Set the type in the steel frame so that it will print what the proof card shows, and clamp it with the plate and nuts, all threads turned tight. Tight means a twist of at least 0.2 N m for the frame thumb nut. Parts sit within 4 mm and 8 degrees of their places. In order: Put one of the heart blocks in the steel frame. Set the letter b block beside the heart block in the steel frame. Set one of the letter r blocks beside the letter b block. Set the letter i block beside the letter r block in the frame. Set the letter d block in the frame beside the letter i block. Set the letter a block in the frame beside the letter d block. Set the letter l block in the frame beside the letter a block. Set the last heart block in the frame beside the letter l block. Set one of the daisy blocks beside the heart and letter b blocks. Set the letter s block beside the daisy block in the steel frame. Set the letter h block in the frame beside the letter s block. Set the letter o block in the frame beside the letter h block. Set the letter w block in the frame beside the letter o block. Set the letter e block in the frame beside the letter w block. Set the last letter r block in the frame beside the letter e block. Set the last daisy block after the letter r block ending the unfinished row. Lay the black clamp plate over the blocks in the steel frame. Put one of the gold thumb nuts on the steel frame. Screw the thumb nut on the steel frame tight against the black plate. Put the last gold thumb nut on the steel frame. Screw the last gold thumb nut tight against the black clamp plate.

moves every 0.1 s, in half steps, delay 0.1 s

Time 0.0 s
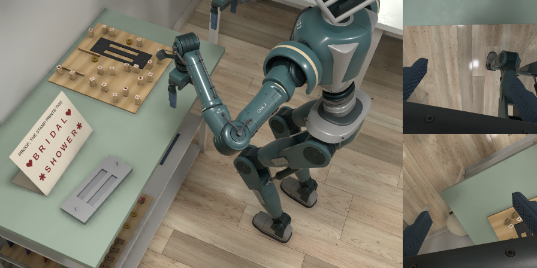C552 R537803615500600500440500420110e593760664 L504806523501600499560500580110e538783465

hold
R500494500 L500494500
R500480500e500482500 L500480500e500482500
R500464500e500464500 L500464500e500464500
R500452500e500454500 L500452500e500454500
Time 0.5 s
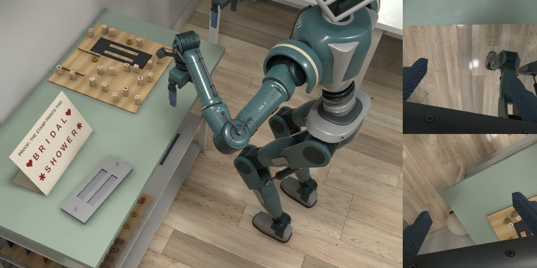C552 R537800615500600500440500420110e593758664 L504803523501600500560500580110e538782465

R500452500e500454500 L500452500e499454502
R500458500e500456500 L500458500e500456500
R500474500e499468502 L500474500e504466497
hold
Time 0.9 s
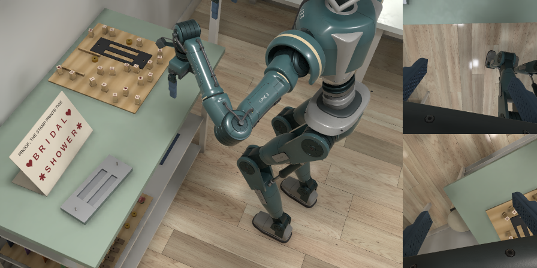C552 R537790615500600500440500420110e593748664 L504793523501600499560500580110e538772465

R500500500
hold
hold
hold
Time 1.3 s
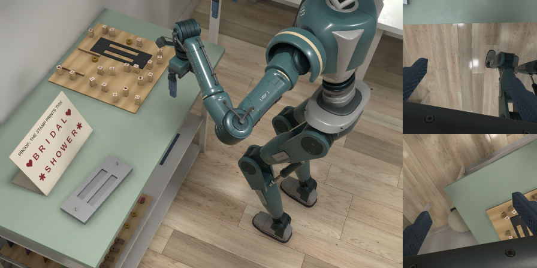C552 R537790615500600500440500420110e593747665 L504793523501600499560500580110e538770465

B500500501
B502501505
B504502512
B506502519
B508503526
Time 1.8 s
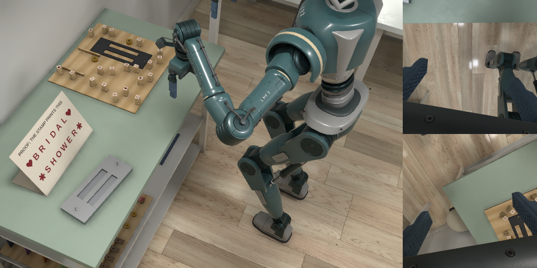C552 R535790614500600500442500419110e591747664 L504793521501600499559500581110e539770464

B510505532
B512506539
B514506546
B516507551
